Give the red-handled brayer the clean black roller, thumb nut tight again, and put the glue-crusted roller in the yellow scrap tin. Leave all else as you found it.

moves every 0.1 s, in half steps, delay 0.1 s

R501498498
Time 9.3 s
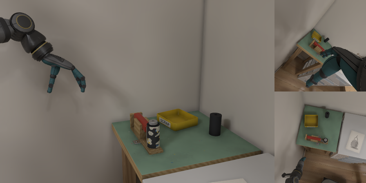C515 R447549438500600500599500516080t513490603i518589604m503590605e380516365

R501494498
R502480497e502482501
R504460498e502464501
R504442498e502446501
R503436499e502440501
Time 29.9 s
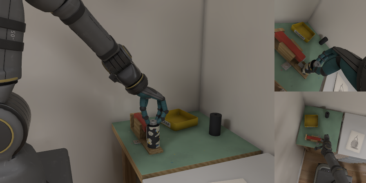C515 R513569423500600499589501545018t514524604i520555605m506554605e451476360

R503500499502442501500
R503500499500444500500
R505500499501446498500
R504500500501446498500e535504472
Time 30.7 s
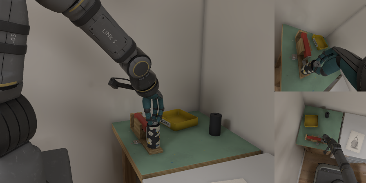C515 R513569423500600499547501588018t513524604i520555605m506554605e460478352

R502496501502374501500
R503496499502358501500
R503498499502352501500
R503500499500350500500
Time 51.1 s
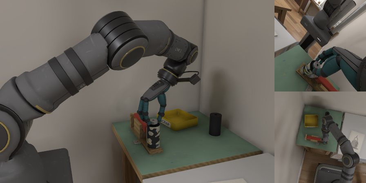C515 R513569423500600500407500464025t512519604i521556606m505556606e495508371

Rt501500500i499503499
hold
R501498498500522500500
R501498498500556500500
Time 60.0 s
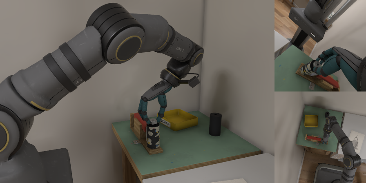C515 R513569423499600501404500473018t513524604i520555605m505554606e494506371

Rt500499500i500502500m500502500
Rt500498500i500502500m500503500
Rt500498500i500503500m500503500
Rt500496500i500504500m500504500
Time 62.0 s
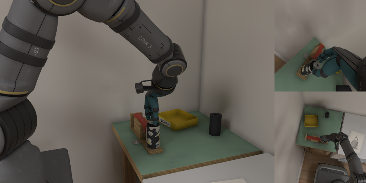C515 R513569424500600499496501600030t513518605i520561605m506561605e465479354

R502500497501608498500
R501500498501578498500
R501498498501558498500
R501498498500550500500
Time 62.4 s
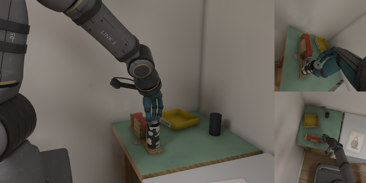C515 R513569423500600500553501585030t513518605i520561605m506561605e454476357

R500498500500548500500
R500498500500550500500
R500498500500552500500
R503498499501554498500
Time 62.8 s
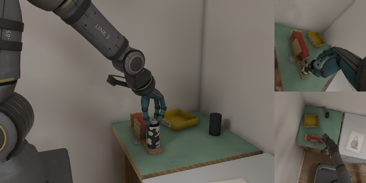C515 R512569423499600499573501568030t513518605i520561605m506561605e450476359

R503498499501554498500
R504498500501554498500
R504498500501556498500
R505498499501576498500
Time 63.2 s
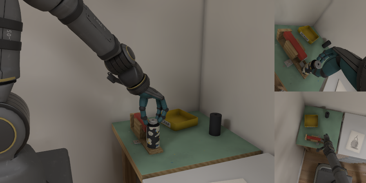C515 R512569423499600500590501544030t513518605i520561605m506561605e450476360

R504498500501604498500
R503496499501630498500e544520559
R503498499499644497500
R501498498498650499500
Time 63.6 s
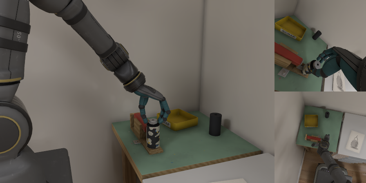C515 R513569423499600501599501490030t513518605i520561605m506561605e456479367

R498500499497652501500
R498500499499652502500
R498502499499650502500
R498502499499642502500
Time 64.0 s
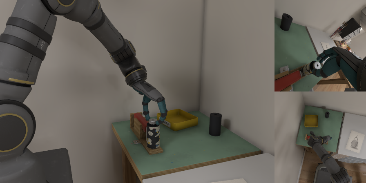C515 R513568423500600501560501420030t513518605i520561605m506561605e466487381

R498502499499630502500
R498500499497596501500
hold
hold
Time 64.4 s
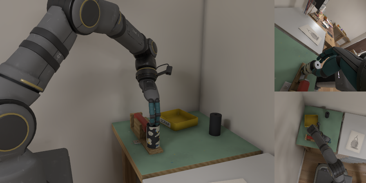C515 R513569423500600500496500400030t513518605i520561605m506561605e473495387

R501498498500506500500
hold
hold
R501500498t500501500i500498500
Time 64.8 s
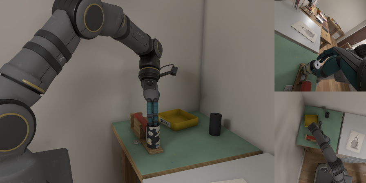C515 R513569423500600500491500400029t513519605i520560605m506561605e473495388

Rt500503500i499498500m500499500
Rt500501500m499500500
Rt500505500i500494500m500496500
Rt500505500m500496500
Ri500494500m500496500
Rt500499500i500499500m500496501
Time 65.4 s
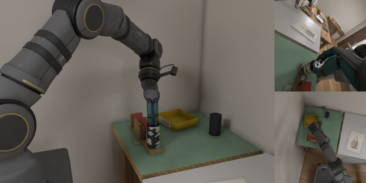C515 R513569423500600500491500400021t513523605i520555606m506557605e473495388

Rm500496500
Rm500495500
R501500498t500505499i499496499m500498499
Rt501510498i499494499m500497499
Rt501513497i499493498m500496498
Rt501511497
R501500498500476500500
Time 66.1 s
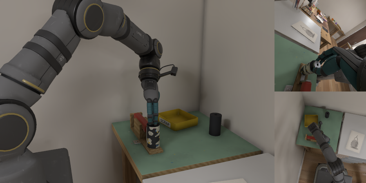C515 R513569423500600500491500400018t513523604i520554606m506554605e473495387

R501498498502442501500
R501498498502402501500
R501498498500376500500
R499498497500360500500t500511497
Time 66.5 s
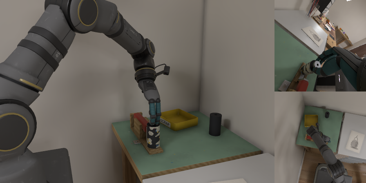C515 R513569423500600500532500405018t513523604i520554605m506554605e468490384

R499498497500352500500t500512497i499493498m499495498
R499498497500350500500t500514497i499492498
R499498497500350500500
R499498497501350498500t500514496
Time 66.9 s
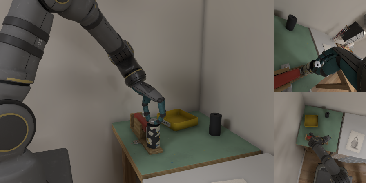C515 R513569423499600500591500459017t513523605i521554606m505553605e458480372

R499500497500352500500
R499498497501372498500
R501498498500400500500
R501500498502426501500
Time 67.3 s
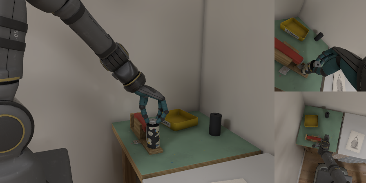C515 R513569423500600499597500525017t513524604i521554606m505554605e452477363

R504500498502442501500t500512497
R504500498502446501500t500508498i499493498m501496499
R504500498500448500500
R503500499500450500500t500510497i498493498
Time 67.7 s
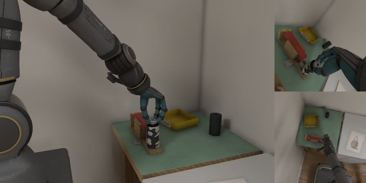C515 R513569423499600500581501559018t512523605i521554606m506554605e450476359

R503500499501450498500t501511497m500495498
R503500499500450500500t501513497i498492498
R503500499500450500500t501513496m499494497
R503500499500450500500i499491497m499495498e528504488
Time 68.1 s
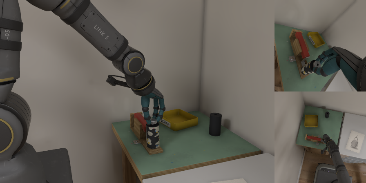C515 R513569423500600499563501578018t513524604i520554606m506554605e451476359

R503498499502448501500
R503498499502426501500
R502498501502394501500
R502498501502368501500
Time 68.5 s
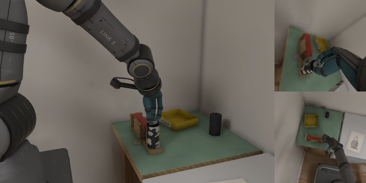C515 R513569423500600499530501595017t513524604i521554605m505554605e458477356

R500498500502354501500
R501498498502350501500
R501498498502348501500
R502500497500350500500
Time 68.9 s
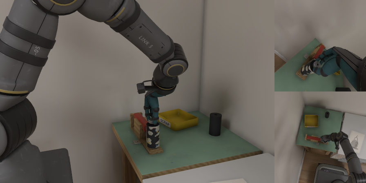C515 R513568424500600500452500588017t513524604i521553605m505554605e477486354

R502500497500350500500
R502500497498350499500
R501500498497350501500
R501500498497360501500
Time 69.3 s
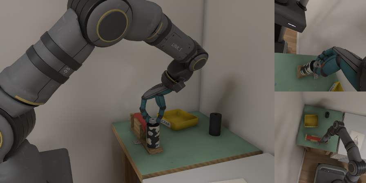C515 R513568423500600501403500524017t512524604i521553605m505554605e491498363

R501500498497374501500
R500500500498408499500
hold
R500500500498478499500t502511497i498493498
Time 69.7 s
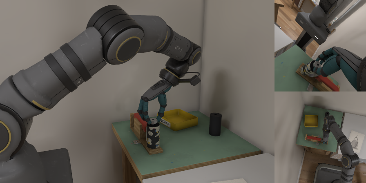C515 R513569423500600500406500467017t512524604i521553605m505554605e493505372

R499498497t502509498i498494498m501497499
hold
hold
hold
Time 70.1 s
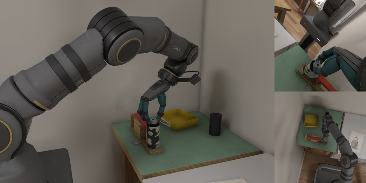C515 R513569423500600500407500464018t512523604i520553605m506554605e493506373

R501498498
R501496498
hold
R500494500
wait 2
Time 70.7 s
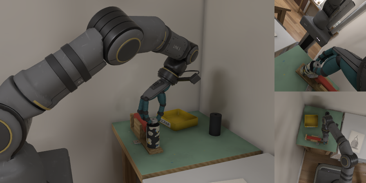C515 R513568423500600500407500464018t512523604i520553605m506554605e493505373

hold
R501498498
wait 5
R501496498
R501490498
R501484498
R501478498
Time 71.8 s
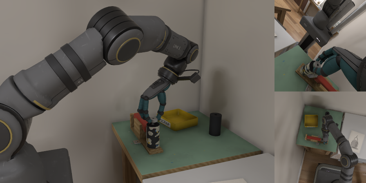C515 R513567423500600500407500464018t512523604i520553605m506554605e493505373

R506476494500506500500
R515476490500512500500
R531482483500524500500
R544490477500534500500
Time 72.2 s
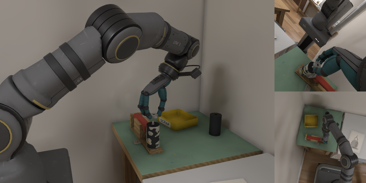C515 R514564423500600500405500468018t512523604i520553605m506554605e493504372

R553496473500542500500
R555500470500546500500
R554504471500546500500
R552508470500548500500
